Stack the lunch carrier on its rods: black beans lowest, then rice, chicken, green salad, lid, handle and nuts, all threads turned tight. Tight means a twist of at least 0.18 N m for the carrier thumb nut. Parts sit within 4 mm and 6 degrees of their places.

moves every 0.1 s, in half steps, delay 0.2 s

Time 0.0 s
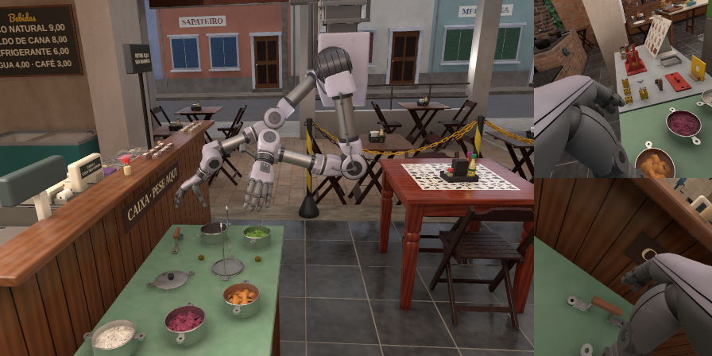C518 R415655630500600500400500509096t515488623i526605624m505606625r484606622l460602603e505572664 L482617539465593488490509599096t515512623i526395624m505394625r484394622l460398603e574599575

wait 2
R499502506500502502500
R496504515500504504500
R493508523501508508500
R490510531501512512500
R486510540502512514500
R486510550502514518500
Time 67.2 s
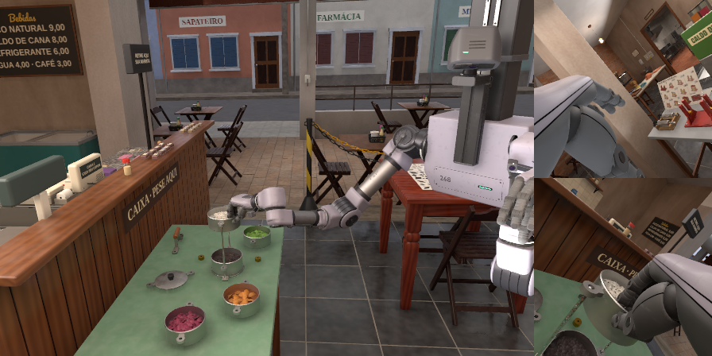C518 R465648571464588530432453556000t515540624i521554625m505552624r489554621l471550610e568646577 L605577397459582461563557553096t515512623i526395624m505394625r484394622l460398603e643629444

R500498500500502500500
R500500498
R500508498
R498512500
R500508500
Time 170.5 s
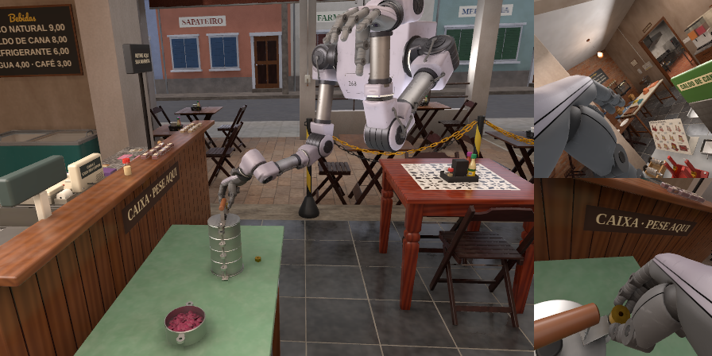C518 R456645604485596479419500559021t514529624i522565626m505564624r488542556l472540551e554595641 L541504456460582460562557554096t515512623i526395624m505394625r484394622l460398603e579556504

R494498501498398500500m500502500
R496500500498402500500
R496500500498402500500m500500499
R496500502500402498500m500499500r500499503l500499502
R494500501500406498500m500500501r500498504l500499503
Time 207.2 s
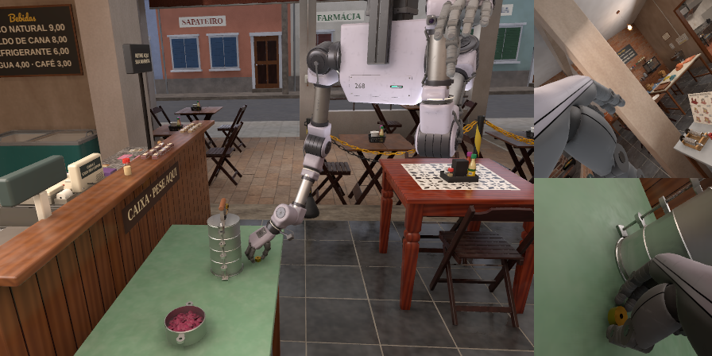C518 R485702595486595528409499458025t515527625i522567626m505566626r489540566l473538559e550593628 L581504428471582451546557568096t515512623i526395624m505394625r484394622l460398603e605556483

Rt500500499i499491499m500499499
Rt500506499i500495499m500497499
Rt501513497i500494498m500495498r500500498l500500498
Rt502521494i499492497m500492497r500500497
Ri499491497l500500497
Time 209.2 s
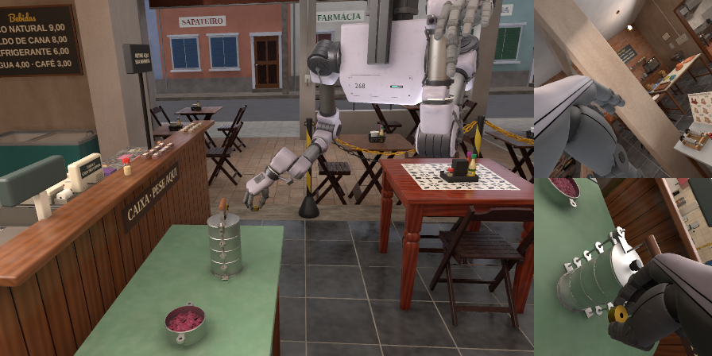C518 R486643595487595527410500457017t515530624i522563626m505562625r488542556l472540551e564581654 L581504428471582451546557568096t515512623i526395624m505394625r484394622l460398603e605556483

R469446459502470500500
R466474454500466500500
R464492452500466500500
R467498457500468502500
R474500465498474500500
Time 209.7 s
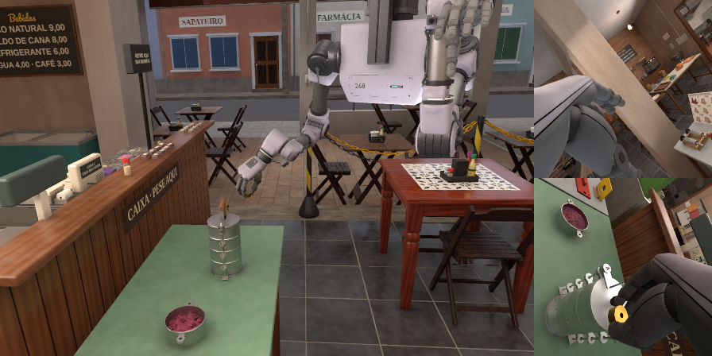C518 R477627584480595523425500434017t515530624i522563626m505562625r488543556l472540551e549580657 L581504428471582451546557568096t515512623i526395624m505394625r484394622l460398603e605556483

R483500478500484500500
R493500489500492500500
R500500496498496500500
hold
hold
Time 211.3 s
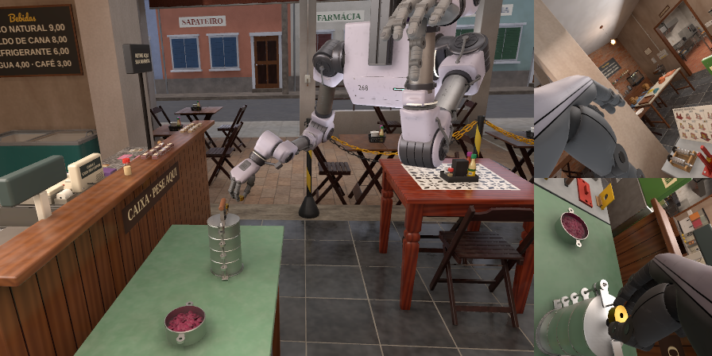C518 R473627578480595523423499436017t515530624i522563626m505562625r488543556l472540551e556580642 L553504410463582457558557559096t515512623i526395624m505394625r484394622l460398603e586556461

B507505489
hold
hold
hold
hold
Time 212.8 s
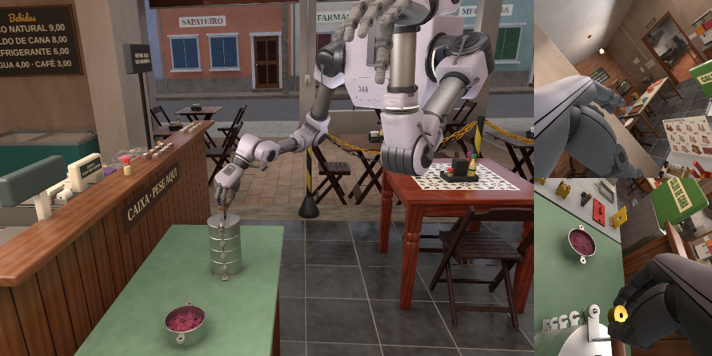C518 R458631566477596514444499417017t516530625i522563626m505562625r488543556l472540551e544582630 L538504404459582460562557554096t515512623i526395624m505394625r484394622l460398603e576556451

R493544493
R500524500498498500500
hold
hold
hold
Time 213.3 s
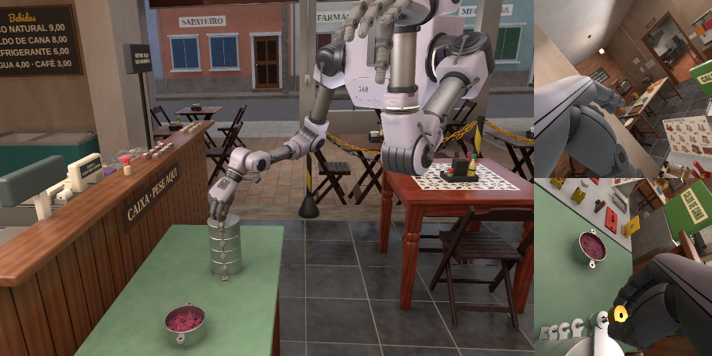C518 R455640563477597512450499413017t516530625i522563626m505562625r488543556l472540551e543585625 L538504404459582460562557554096t515512623i526395624m505394625r484394622l460398603e576556451

R500500500
R500504500
R500508500
R500508500
R500508500502500500500
R500508500
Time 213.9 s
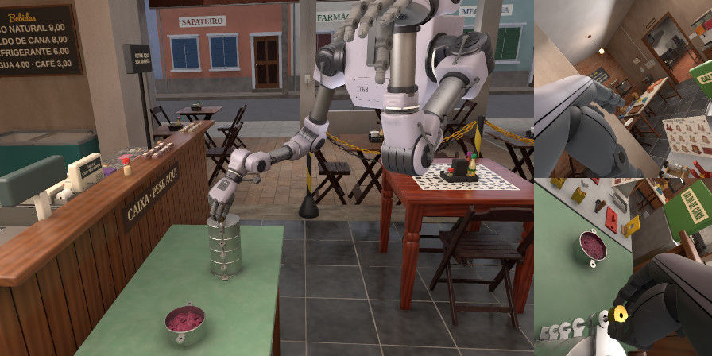C518 R455642563477597512450499413017t516530625i522563626m505562625r488543556l472540551e543585624 L538504404459582460562557554096t515512623i526395624m505394625r484394622l460398603e576556451

R500510500
R498510502
R500508500
hold
hold
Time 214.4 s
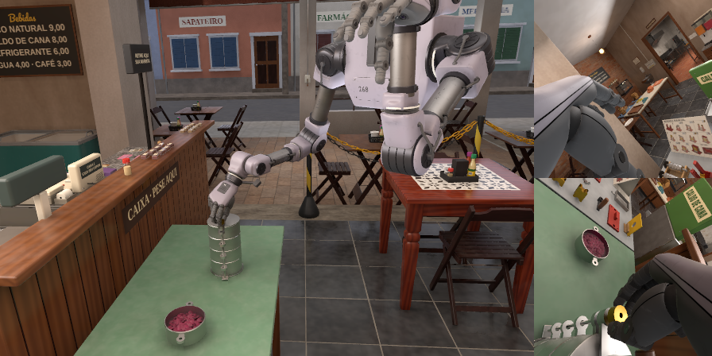C518 R455644564477597513450500413017t516530625i522563626m505561625r488543556l472540551e543586623 L538504404459582460562557554096t515512623i526395624m505394625r484394622l460398603e576556451

R498502500500516500500t501521493i499488496m500491496
R498502498500534498500t501523492i499487496m500490496
R498502498500558500500t502524492
R496502498500578500500
R498502496502592500500
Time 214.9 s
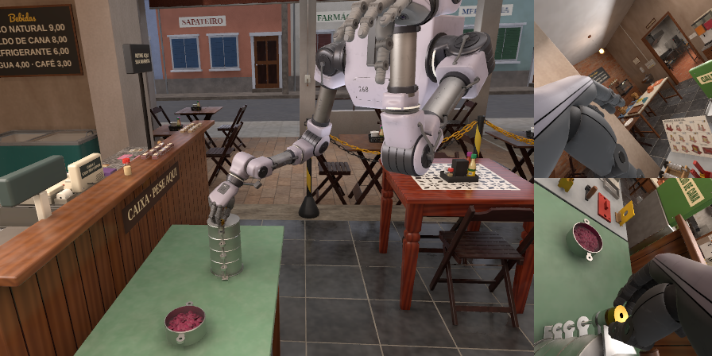C518 R455644564481597516436500423017t515530625i522563626m505561625r488543556l472540551e546588620 L538504404459582460562557554096t515512623i526395624m505394625r484394622l460398603e576556451

R496502498502596500500
R496502498502598500500
R496502498502600500500
R496502498502598500500
R496502500502594500500
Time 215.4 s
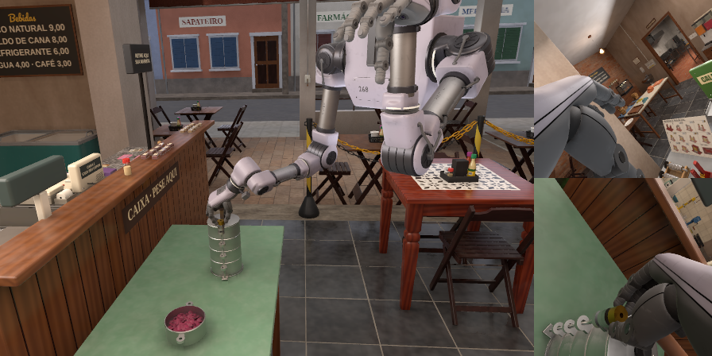C518 R455644563503597525400501510017t514530625i522563626m505561625r488543556l472540551e548594591 L538504404459582460562557554096t515512623i526395624m505394625r484394622l460398603e576556451

R498500500502578500500
R498500500502560498500
R500500500502534498500
hold
hold
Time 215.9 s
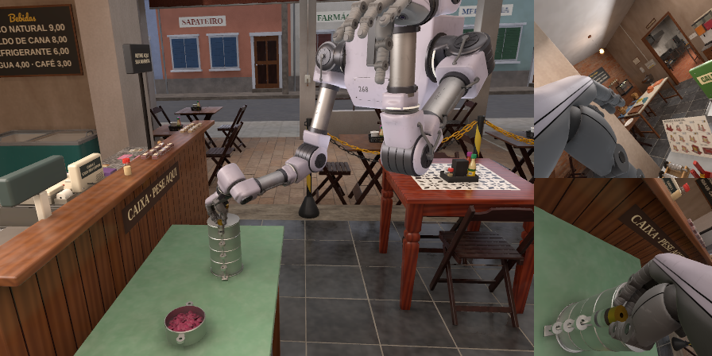C518 R454644563517597519426500567017t514530625i522563626m505561625r488543556l472540551e536592577 L538504404459582460562557554096t515512623i526395624m505394625r484394622l460398603e576556451

R500504496506480495500t503518494i499490496m500491496
R501504494509456493500t501506499i500496499m500497499
R506504495506432495500t499500500i500501500m500501500
R507504495500414498500t500499500
R510504499500400500500i500501500m500501500
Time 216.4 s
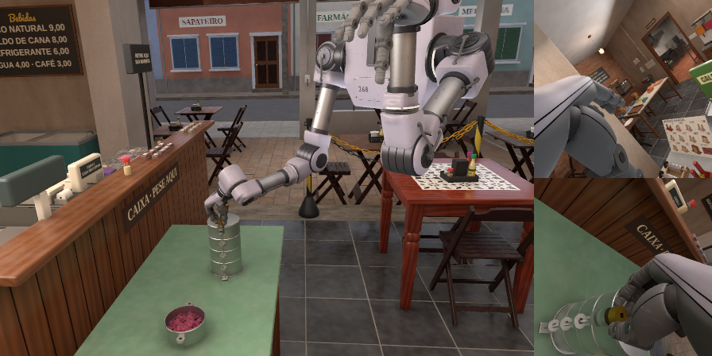C518 R454644563514595528410500543019t514529625i522564626m505562625r488543556l472540551e541593580 L538504404459582460562557554096t515512623i526395624m505394625r484394622l460398603e576556451

R508504501498396500500t501499500i500501500
R508502501498396500500t500497500i500502500m500502500
R508500503498394500500i500504499m500504499r500499503l500499502
R507498505498400500500i500502499m500504499r500498506l501498505
R503498506498404500500t501500500r500498508l501498506
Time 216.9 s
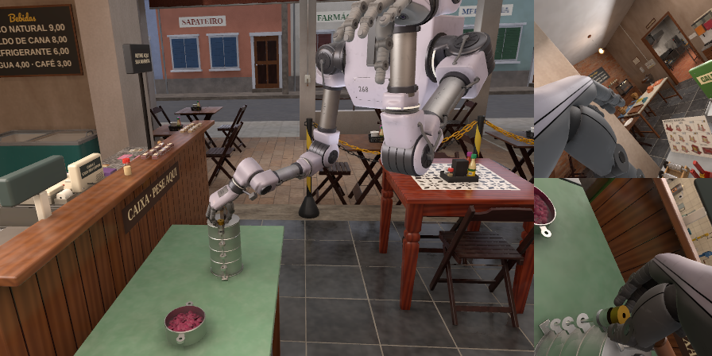C518 R456645563485595528413501450025t514526625i522567626m505566626r488542556l472540552e552593604 L538504404459582460562557554096t515512623i526395624m505394625r484394622l460398603e576556451

R503498506498418498500i500499500m500500501l500499505
R502498504496432498500m500499500r500500504l500500503
R500498502496458498500l500500502
Rm500499500r500500502
hold
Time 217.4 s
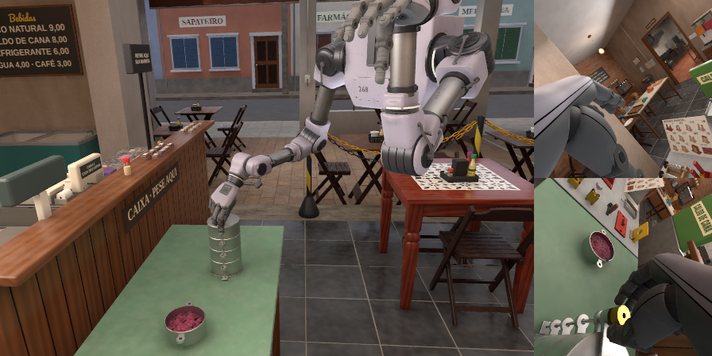C518 R456645564471595512464500407026t515526625i522568625m505568625r489540565l473538559e543585625 L538504404459582460562557554096t515512623i526395624m505394625r484394622l460398603e576556451

R502500500500500500500
hold
hold
R498500500500504500500t500503500i500498500m500498500
R498500500500510500500t500506500i500495500m500495500
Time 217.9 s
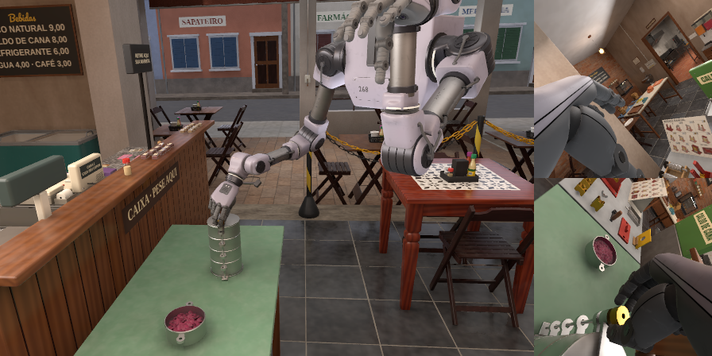C518 R456645563471595511465500406026t515526625i522568625m505567625r489540566l473538559e543585625 L538504404459582460562557554096t515512623i526395624m505394625r484394622l460398603e576556451

R500500498500522500500m500495500
R498500498500538500500t500503499i500499500m500499500
R498502496500562500500t501510497i500497499m500496498r500500499l500500499
R495502494502584500500t502517494i500494497m500493496r500500497l500500497
R495502494502598502500t502518494i499492497m500492496
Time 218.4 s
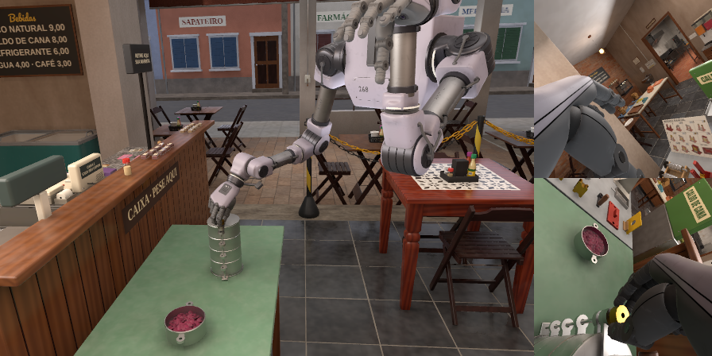C518 R455645564477595519438500422020t515530625i522565625m505565626r489540566l473538559e548589617 L538504404459582460562557554096t515512623i526395624m505394625r484394622l460398603e576556451

R493500495502606502500t502519493i499491497m500491496r500500497
R493498495502606502500t503521493m500490496r500500497l500500498
R492498497502608502500i499490498l500500498
R490498499502606500500r500500497l500500498
R492498499502600500500i499490497l500501498
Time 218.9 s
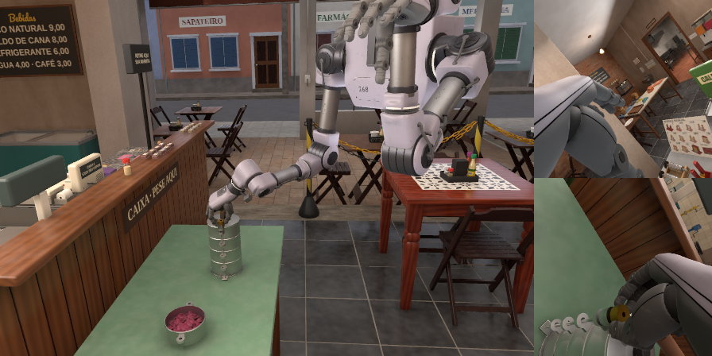C518 R455645563502595530400500507017t515531624i522564625m505564625r489540561l473538555e548595589 L538504404459582460562557554096t515512623i526395624m505394625r484394622l460398603e576556451

R492498501502584500500i499491497r500501497l500501498
R494498501502560500500
R496498500502534500500t503520493i499492497m500491496r500501498l500501498
hold
Rt503519493r500501498
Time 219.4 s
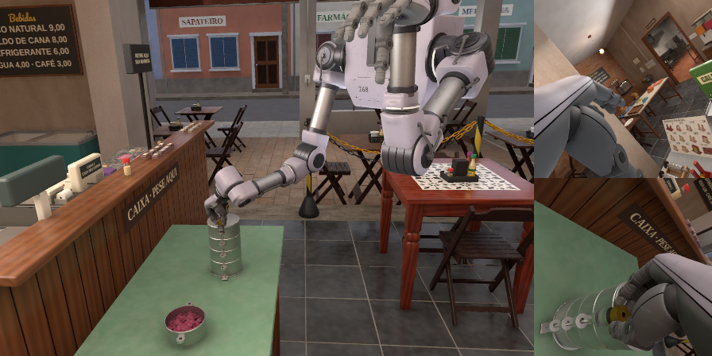C518 R454645563520595523426500567017t514531624i522563625m505564625r488541557l473539552e534591575 L538504404459582460562557554096t515512623i526395624m505394625r484394622l460398603e576556451

R498498500
Rt504520493i499491497m500490496r500501499l500501499
hold
hold
R496498500t503521492
hold
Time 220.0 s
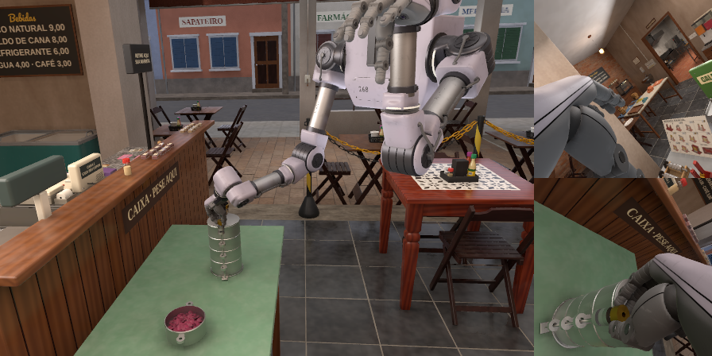C518 R454645563521595523426500568017t515531624i522564625m505564625r488543556l472540550e534591575 L538504404459582460562557554096t515512623i526395624m505394625r484394622l460398603e576556451

hold
R498494498500480500500t502516495i499493498m500492497
R498494496500456500500t501506499i500498500m500497499
R502496498500430500500t499500500i500499500m500501500
R504496498500412500500t499499500i500500499
R508498501500402500500i500501500m500501500
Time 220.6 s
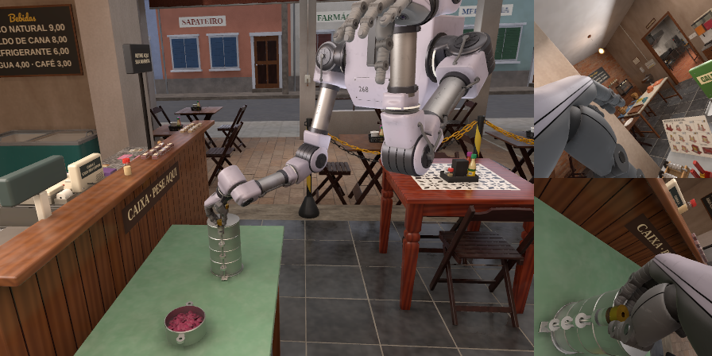C518 R454645563516595527413500550019t516530624i522564625m505564625r488543556l472540550e537592577 L538504404459582460562557554096t515512623i526395624m505394625r484394622l460398603e576556451

R508500503498398500500t499500500i500502500m500501500
R507500505498396500500t499500499i500502500m500502499
R507500505498396500500
R505500506498398500500i500499500m500501500
R505502506498404498500
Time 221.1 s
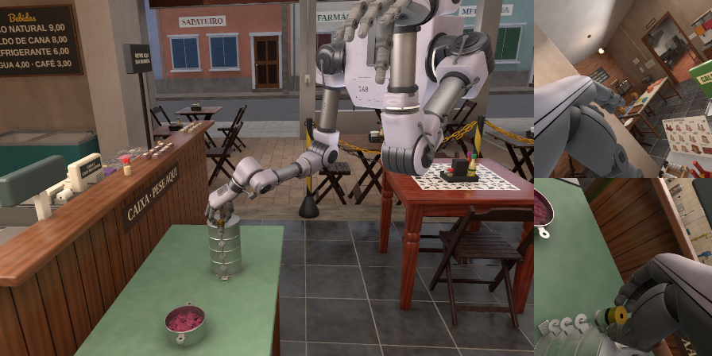C518 R455644563485595528413501450024t515528624i522566625m505567625r488543556l472540550e551593605 L538504404459582460562557554096t515512623i526395624m505394625r484394622l460398603e576556451

R503500506498416498500
R503500506498430498500
R502500504498458498500
hold
hold
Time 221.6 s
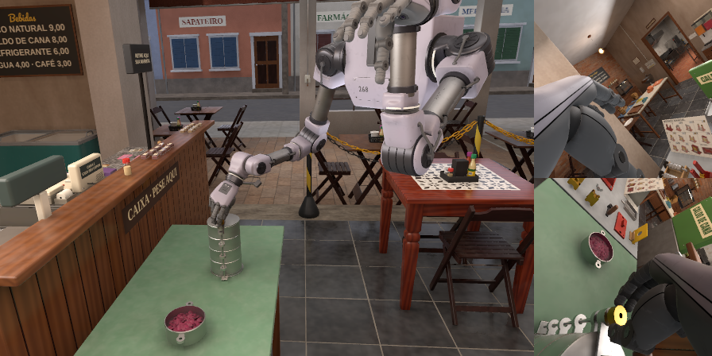C518 R455644564470595512463500407023t515528624i522565625m505567625r488543556l472540550e544586624 L538504404459582460562557554096t515512623i526395624m505394625r484394622l460398603e576556451

Rt501501501
hold
R500502500
R500504500t501500500i500501500m500501500
R500506500
Rt500499499
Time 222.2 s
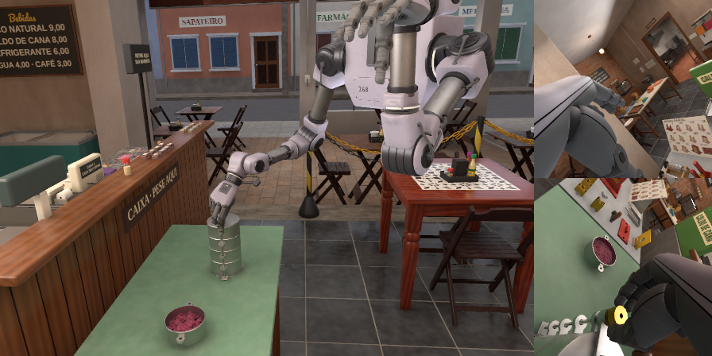C518 R455644563471595511466500406023t515528625i522565625m505567625r488543556l472540550e542584625 L538504404459582460562557554096t515512623i526395624m505394625r484394622l460398603e576556451

R500502500
Rt499499500r500500501l500500501
Rt499498500i500501500r500499505l500499504
Ri500502500l501497505
Rt500499500r500499505l501498506
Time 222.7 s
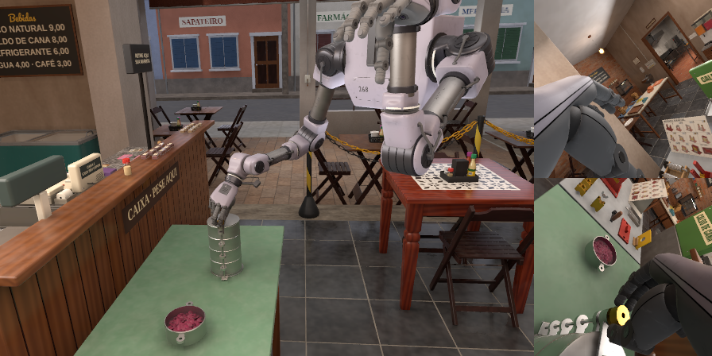C518 R455645563471595511466500406026t515526624i522566625m505568625r488542557l472540552e542585625 L538504404459582460562557554096t515512623i526395624m505394625r484394622l460398603e576556451

Rr500499505l500499505
R502502502r500499505
Ri500501500r500499504l500500502
hold
hold
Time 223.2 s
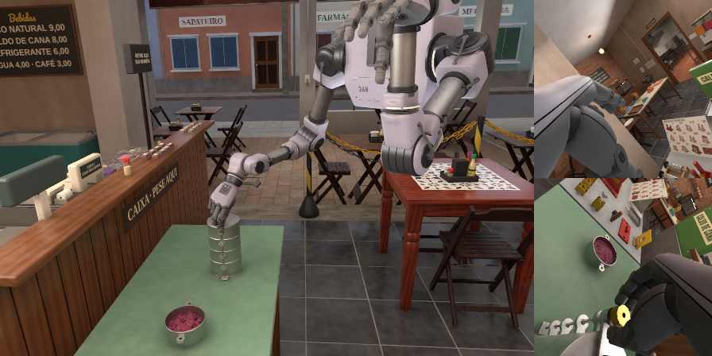C518 R455645564471595511466500406028t515525624i522568625m505568625r489541565l473538559e542584625 L538504404459582460562557554096t515512623i526395624m505394625r484394622l460398603e576556451

R500498498500504498500t500503500i500498500m500497500
R500496498500510498500t500504500i500497500m500495500
R500496496500524500500t500504500i500497500
R500500496500540500500t500504500i500497500m500496500
R500502496502562500500i500497501m500501500
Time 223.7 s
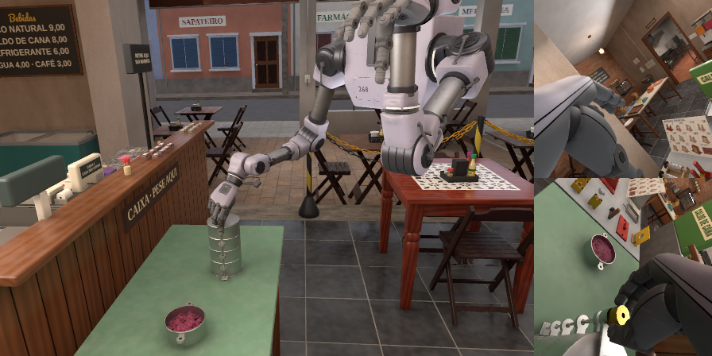C518 R455645564473595512460500408023t515528624i522566625m505565625r489540566l473538559e543585624 L538504404459582460562557554096t515512623i526395624m505394625r484394622l460398603e576556451

R498500496502584500500t500499500i500497500
R497502494502598502500t501503499i500499500m500496499
R494502497502604502500t502512497i500496498m500491497r500500498l500500498
R494500499502606500500t502521494i499491497m500488496r500500497
R492498499504608500500t502522493i499490497m500488495l500500497
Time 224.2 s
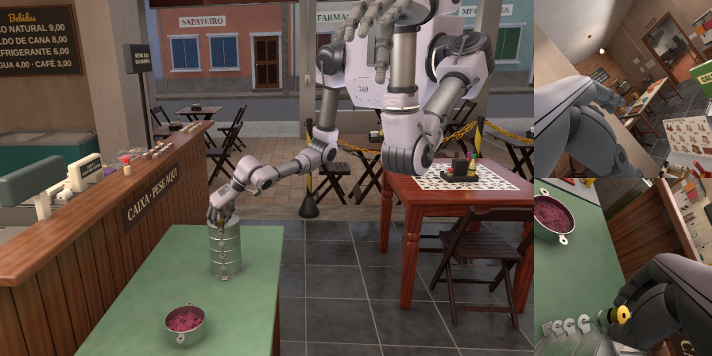C518 R455645563488596527409501458021t515529624i522564625m505565626r489540566l473538559e551593606 L538504404459582460562557554096t515512623i526395624m505394625r484394622l460398603e576556451

R492498501504608500500t501517494i499491497r500500497
R492498503504600502500t501514495i499492498m500490496r500500497l500500498
R494498503504582502500t501513496i499493498l500500498
R496498502502562500500r500500497l500500498
R498498504500532500500l500501498
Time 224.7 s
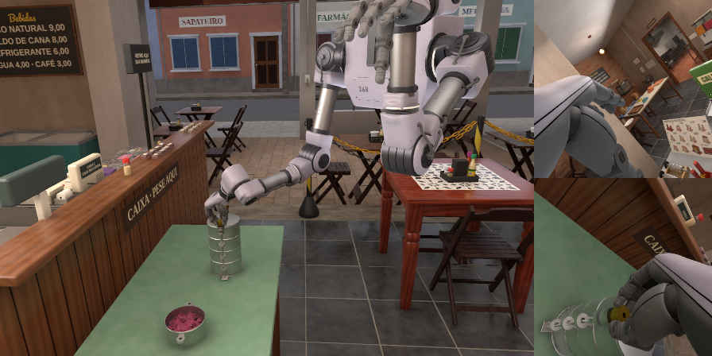C518 R454645562516595526414500552017t515532624i522563625m505564626r489540561l473538556e540593580 L538504404459582460562557554096t515512623i526395624m505394625r484394622l460398603e576556451

R500498502
Rt501515495r500501498l500501498
Rt501517495m500490496r500501498l500501498
R500498502500496500500t501514496i500494498m500492497
R502498502502478500500t500505499i500498499m500497499r500499501l500500501
R502498502502456500500t500499500i500501500m500501500
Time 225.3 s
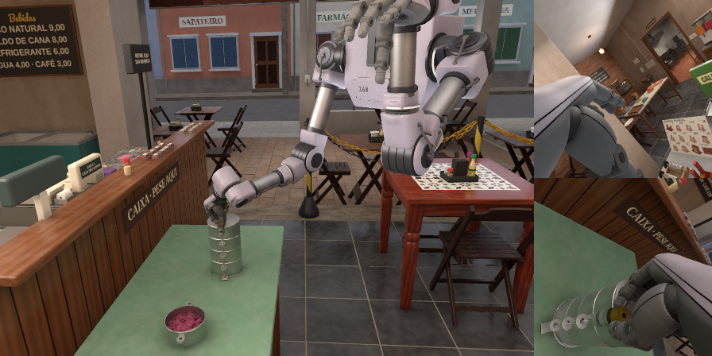C518 R454645563521595522427500568017t515531624i522563625m505564626r488541557l472539552e534591575 L538504404459582460562557554096t515512623i526395624m505394625r484394622l460398603e576556451

R504498502500430500500
R506498501500412500500t499499500i500501500m500501500
R508500503500398500500i500501500m500501500
R506500503498396500500t499499500i500502500m500502500
R508498503498392500500
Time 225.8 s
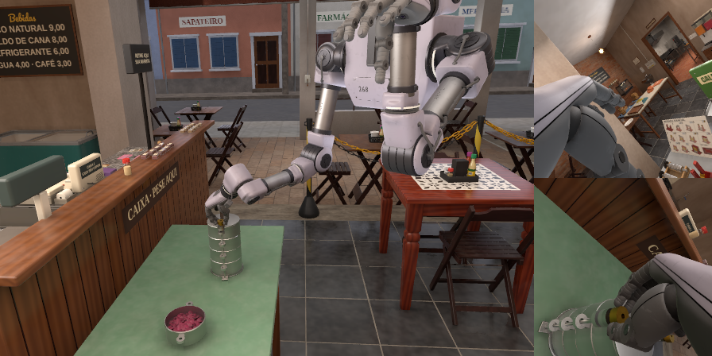C518 R455645563506595531402501518022t515528624i522566625m505565626r489540558l472539553e547594588 L538504404459582460562557554096t515512623i526395624m505394625r484394622l460398603e576556451

R506498503498394500500t500499499
R506498503498396500500
R504498504498402500500r500500502l500499501
R504498504496414500500i500499500
R502496504496428500500
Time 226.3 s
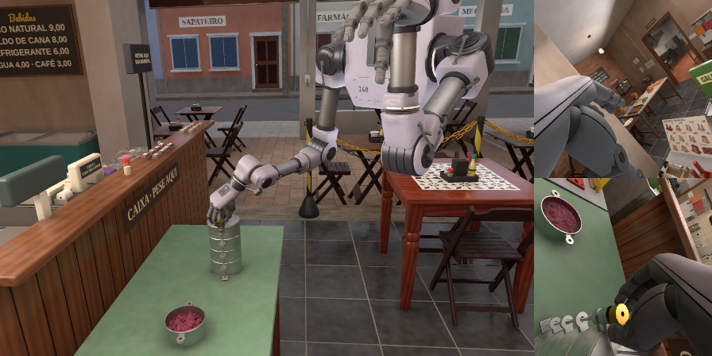C518 R455645564481595525424502435025t515527624i522567625m505567626r489540558l472539553e551592610 L538504404459582461562557554096t515512623i526395624m505394625r484394622l460398603e576556451

R502496502496456500500t500500501r500500502l500500502
hold
Rr500500501
R500500498500498500500
Rr500500502l500499502
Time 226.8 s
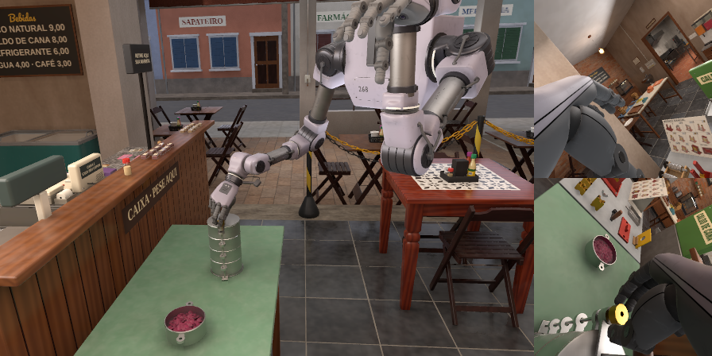C518 R455645564471595511465500406025t515527624i522567625m505567626r489540561l473538555e542584625 L538504404459582460562557554096t515512623i526395624m505394625r484394622l460398603e576556451

Rt500499500r500500503l500499503
Rt500502500i500499500m500497500r500500504l500499503
R500500500500504500500t500505500i500496500m500494500l500500502
R500502498498510498500
R500502496498522498500t500501500i500501500m500499499
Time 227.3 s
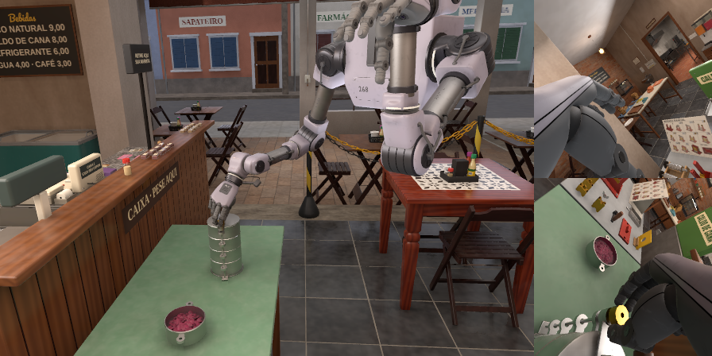C518 R455645564471595511466500406023t515528625i522566625m505566626r489540565l473537559e543585625 L538504404459582460562557554096t515512623i526395624m505394625r484394622l460398603e576556451

R500500498500538500500t502509497i500498499m500496498r500500499l500500499
R500502496502562500500t503517494i500494498m500493496r500500497l500500497
R497502494502584500500t503522492i499490497m500490495
R495500493502600502500t503521493i499489497m500489496r500500497
R493500493502608502500r500500497l500500498
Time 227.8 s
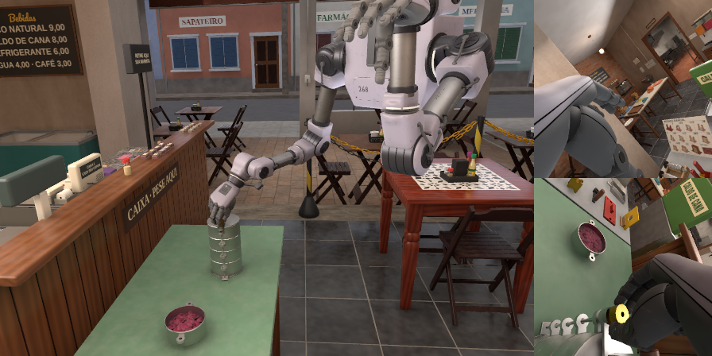C518 R455645564478595520433501426018t515531624i522565625m505563625r489540564l473538557e550591613 L538504404459582460562557554096t515512623i526395624m505394625r484394622l460398603e576556451

R493500493502608502500t503521493l500500498
R491500495502608500500m500490496r500500497l500500498
R492500497502604500500i499491497l500501498
R492498499502602502500r500501497l500501498
R494498499502586500500
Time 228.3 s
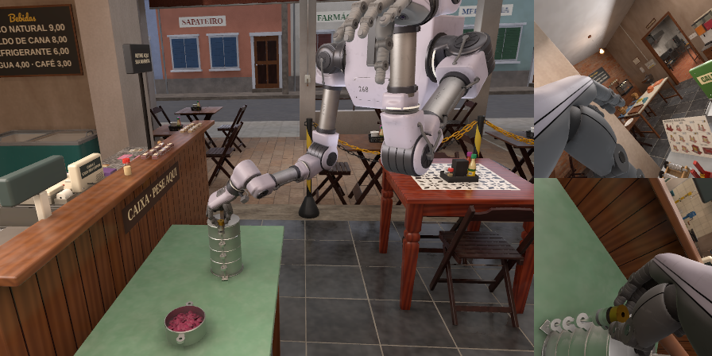C518 R455645563503595530400501506018t514530624i522563625m505563625r489540560l473538555e548595589 L538504404459582460562557554096t515512623i526395624m505394625r484394622l460398603e576556451

R494498501502562500500t503521493m500491496r500501498l500501498
R496498500502534500500
hold
R498498498r500501499l500501499
Rt503514496i500495499m500493497
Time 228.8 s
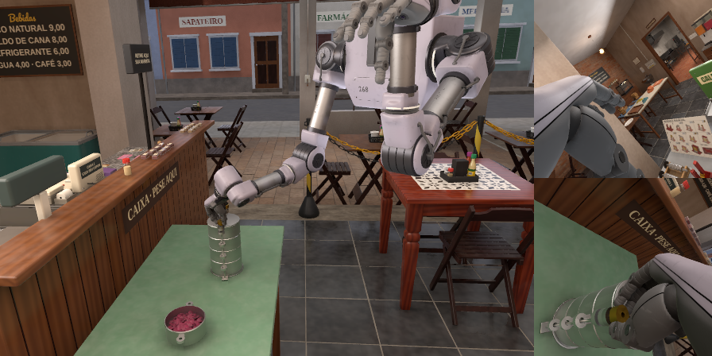C518 R455645563521595523426500567018t514530624i522564625m505563625r488541557l472539552e534591575 L538504404459582460562557554096t515512623i526395624m505394625r484394622l460398603e576556451

Rr500501499
Rt503517495i499493498m500492497
R498498498500490500500t501509498i500496499m500496499
R498498496500470500500t499500500i500499500m500499500
R500498496500444500500i500501500m500501500
R504500498498420500500t500500499
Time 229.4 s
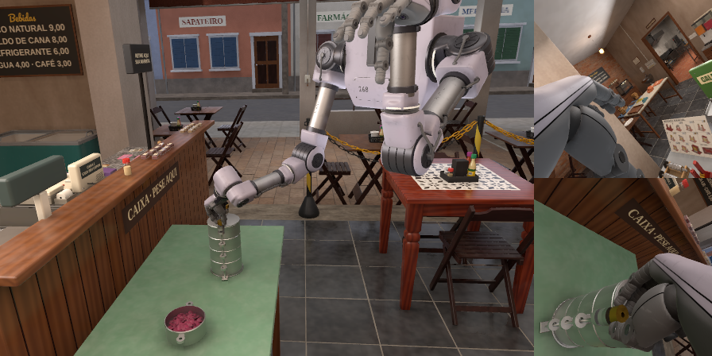C518 R454645563521595523424500565019t514530624i522564625m505563626r488543556l472540551e535591575 L538504404459582460562557554096t515512623i526395624m505394625r484394622l460398603e576556451

R508500499498408500500t500500499i500502500m500501500
R508500501500400500500t500499500
R506500503500396502500t500498500m500502499
R507502505498396500500m500501499
R507502507498398500500i500499500
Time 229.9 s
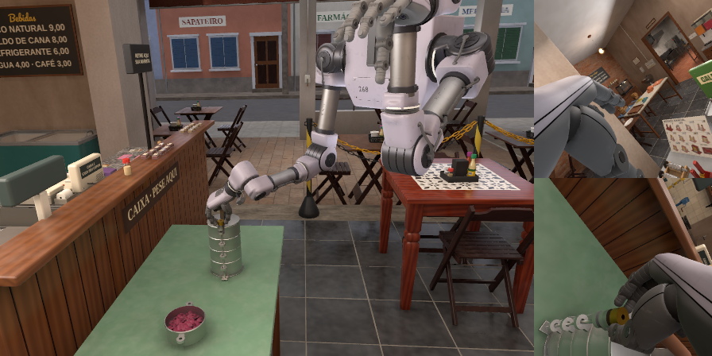C518 R455645562497595531401501486023t514527624i522566625m505565626r488543556l472540551e551594596 L538504404459582460562557554096t515512623i526395624m505394625r484394622l460398603e576556451

R505500507498400500500i500500499m500501500r500499503l500499503
R505500507498412498500i500501500r500498506l500499504
R503500506498422498500t501500500r500497506l500499504
R500500504498444498500r500499505l500499504
R500500502498472498500r500500504l500499504
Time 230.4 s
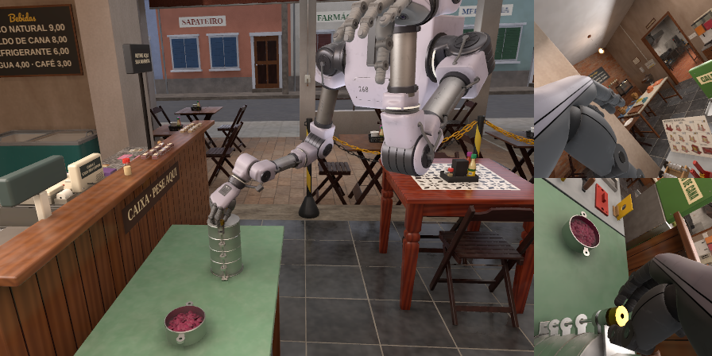C518 R455645563474595519443501418025t514526624i522566625m505567625r488541558l472539553e548589618 L538504404459582461562557554096t515512623i526395624m505394625r484394622l460398603e576556451

Rr500500503
Rr500500502l500499502
hold
Rr500500501
Rt500501500i500499500m500498500l500500501
R502502502500504500500t500504500i500496500m500495500
